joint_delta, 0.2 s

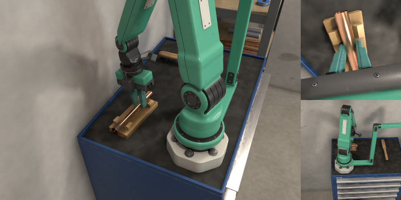R joints 17 10 143 36 -100, 223 -68 42, -14 4 -99, -98 12 15, 21. Camera -130 529 667, 35 -66 -66, -90 -44 -3

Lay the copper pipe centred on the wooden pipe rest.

R502506501492498479
